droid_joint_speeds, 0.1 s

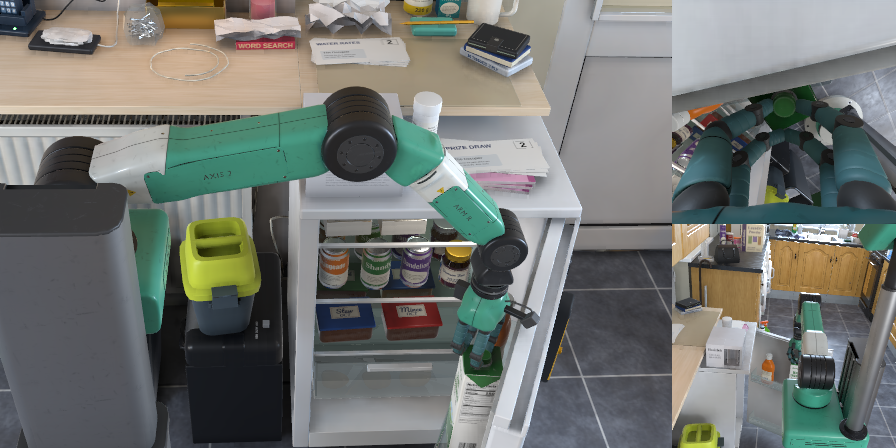R joints 90 71 67 0 43 126, 65 -611 740, 0 0 -100, -81 58 0, 20, tips 20 -17 146, 18 19 146, -18 5 142, -18 -5 142. Torso joints 803. Camera -883 -253 1838, 76 -9 -65, -7 -100 5

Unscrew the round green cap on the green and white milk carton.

[0.03, -0.01, 0.03, -0.01, -0.01, -1.22, 0.96, 0.000, 0.000, 0.000, 0.000, 0.000, 0.000, 0.000, 0.000, 0.000, 0.000, 0.000, 0.000, 0.000]
